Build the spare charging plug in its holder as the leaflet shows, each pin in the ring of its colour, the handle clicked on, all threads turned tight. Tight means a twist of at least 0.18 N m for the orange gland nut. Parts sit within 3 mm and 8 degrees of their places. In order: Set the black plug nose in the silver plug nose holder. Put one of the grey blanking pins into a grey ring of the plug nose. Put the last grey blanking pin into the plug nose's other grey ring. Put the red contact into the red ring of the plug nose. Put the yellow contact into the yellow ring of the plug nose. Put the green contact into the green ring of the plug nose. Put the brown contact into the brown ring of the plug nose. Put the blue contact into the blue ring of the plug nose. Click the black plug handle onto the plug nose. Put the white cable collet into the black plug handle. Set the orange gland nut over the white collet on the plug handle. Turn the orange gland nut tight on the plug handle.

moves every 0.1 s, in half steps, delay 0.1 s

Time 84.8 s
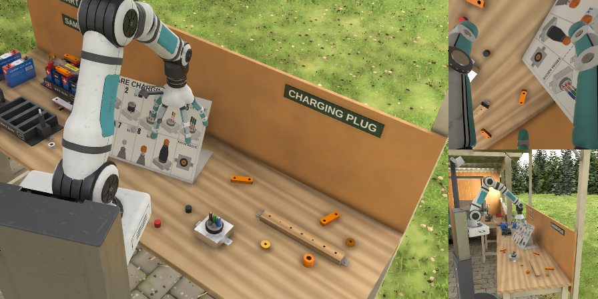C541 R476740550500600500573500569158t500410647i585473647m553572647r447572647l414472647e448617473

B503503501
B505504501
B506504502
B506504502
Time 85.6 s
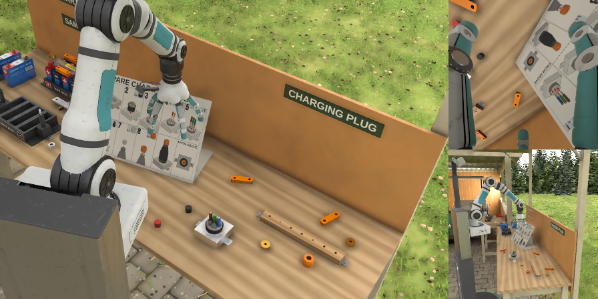C541 R471740557500600500572500570158t500410647i585473647m553572647r447572647l414472647e444617479

B508506503
B508506503
B508507503
B508507503
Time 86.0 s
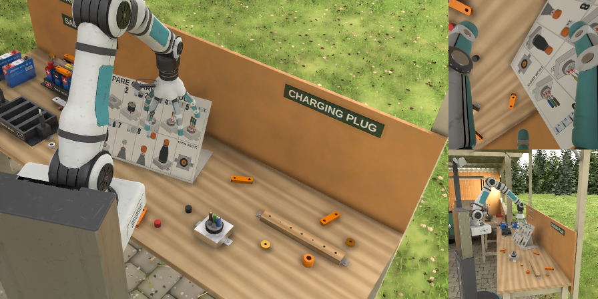C541 R469740561500600500571500570158t500410647i585473647m553572647r447572647l414472647e443617483

B508507503
B508507503
B509507503
B508506504
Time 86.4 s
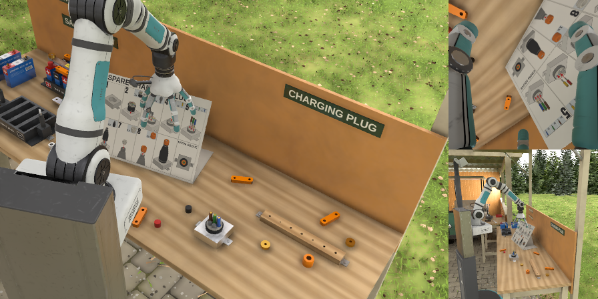C541 R465740566500600500571500571158t500410647i585473647m553572647r447572647l414472647e439617488

B508506503
B507506503
B507505503
B507505503
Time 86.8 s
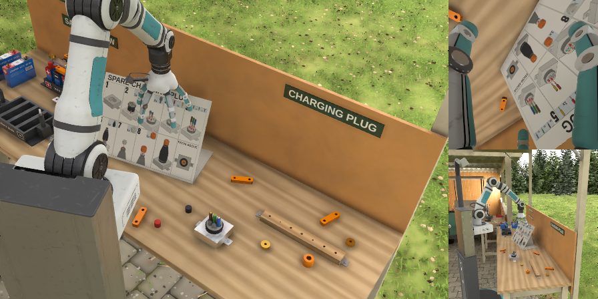C541 R462740570500600500570500572158t500410647i585473647m553572647r447572647l414472647e437617492

B506505502
B505504502
B504504502
B504503501
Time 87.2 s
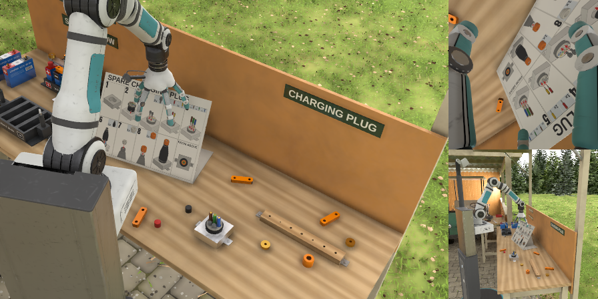C541 R459740573500600500569500572158t500410647i585473647m553572647r447572647l414472647e435617494

B503503501
R501498498 B503502501
hold
hold
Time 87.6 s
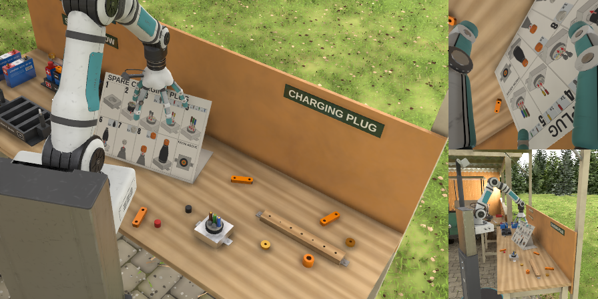C541 R458740574500600500569500572158t500410647i585473647m553572647r447572647l414472647e434617496

hold
hold
B501501500
hold
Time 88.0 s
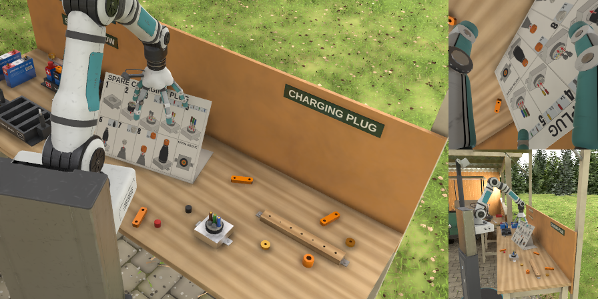C541 R458740574500600500569500572158t500410647i585473647m553572647r447572647l414472647e434617496

B502501501
hold
B502501501
B502502501
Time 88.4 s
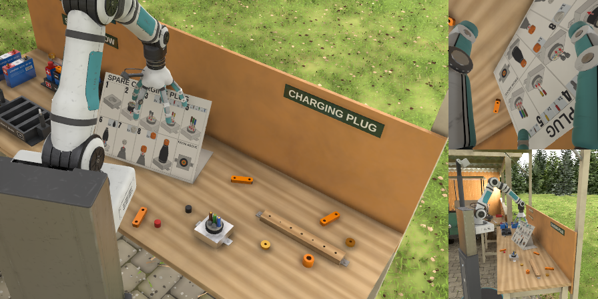C541 R458740575500600500569500572158t500410647i585473647m553572647r447572647l414472647e434617497

B502502501
B502502501
B503502501
B503503501
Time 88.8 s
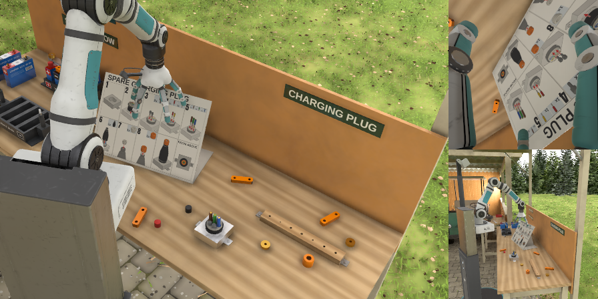C541 R457740576500600500569500572158t500410647i585473647m553572647r447572647l414472647e433617498

B503503501
B503503501
B504503501
B504503502
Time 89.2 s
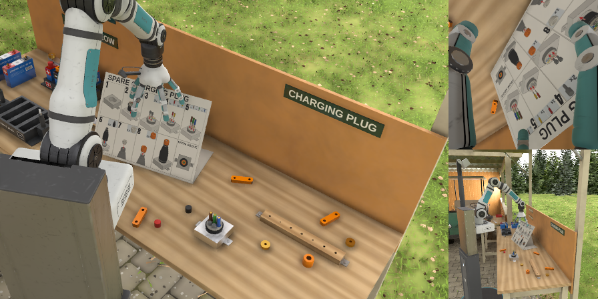C541 R455740578500600500569500573158t500410647i585473647m553572647r447572647l414472647e432617499

B504503502
B504503501
Rm501501499 B504503501
B504503502
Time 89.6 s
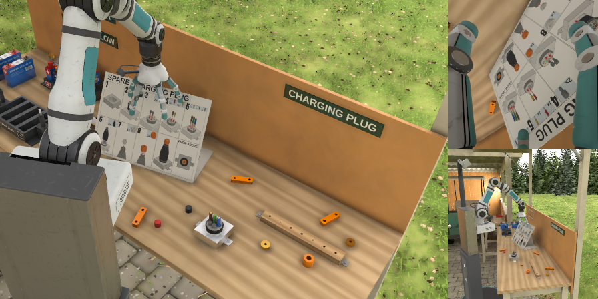C541 R454740580500600500568500573158t500410647i585473647m552572647r447572647l414472647e431617501

B504503502
Rm502502499 B504503502
Rm502503499 B505504502
B505504501
